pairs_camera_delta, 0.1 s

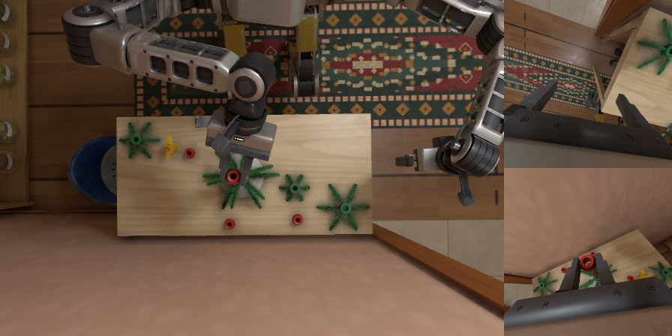R -34 14 730, -17 73 67, -97 -24 2, 28. L 402 -19 904, 3 1 100, -100 7 2, 110. Camera 1836, -3 -1 -100

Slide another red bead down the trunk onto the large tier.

R: position x=-1 y=+2 z=+3 grip=-28
